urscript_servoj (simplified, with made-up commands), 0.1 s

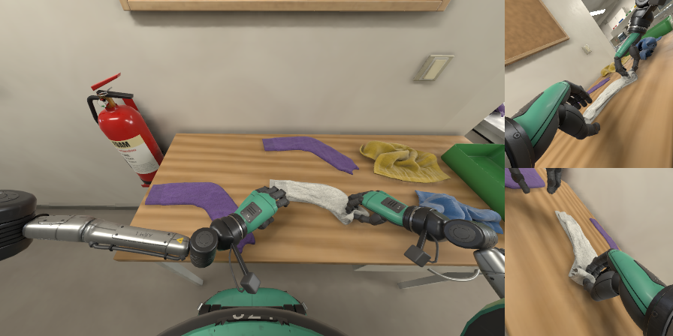R joints -35 34 28 130 68 -53 -35, 353 -308 840, 20 10 -97, 83 50 22, 3, tips 16 43 120, 21 60 124, 4 62 124, -13 61 122, -27 62 110. L joints 66 45 -108 132 -33 -45 93, 343 -69 884, 39 -46 -79, -53 59 -61, 44, tips 15 -17 125, 21 -76 125, 4 -76 125, -13 -76 121, -28 -79 109. Torso joints 265. Base. Head 0 43. Camera 126 0 1316, 66 0 -75, 0 -100 0
right: servoj([-0.6033, 0.5914, 0.4848, 2.2722, 1.1949, -0.9277, -0.6061])
right: rq_move(246)
right: set_thumb([0.016, 0.043, 0.120])
right: set_index([0.021, 0.060, 0.124])
right: set_middle([0.004, 0.062, 0.124])
right: set_ring([-0.013, 0.061, 0.122])
right: set_little([-0.027, 0.062, 0.110])
left: servoj([1.1504, 0.7921, -1.8852, 2.3102, -0.5778, -0.7888, 1.6162])
left: rq_move(138)
left: set_thumb([0.015, -0.017, 0.125])
left: set_index([0.021, -0.076, 0.125])
left: set_middle([0.004, -0.076, 0.125])
left: set_ring([-0.013, -0.076, 0.121])
left: set_little([-0.028, -0.079, 0.109])
set_torso([0.265])
set_base([0.000, 0.000, 0.0000])
set_head([-0.0014, 0.7508])

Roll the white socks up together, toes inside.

right: servoj([-0.6079, 0.5727, 0.4844, 2.2589, 1.2260, -0.9004, -0.6526])
right: rq_move(255)
right: set_thumb([0.017, 0.048, 0.118])
right: set_index([0.020, 0.053, 0.122])
right: set_middle([0.004, 0.058, 0.124])
right: set_ring([-0.013, 0.057, 0.122])
right: set_little([-0.027, 0.059, 0.110])
left: servoj([1.1512, 0.7914, -1.8849, 2.3094, -0.5762, -0.7885, 1.6160])
left: set_middle([0.004, -0.076, 0.126])
left: set_little([-0.028, -0.078, 0.109])
set_base([0.000, 0.000, 0.0001])
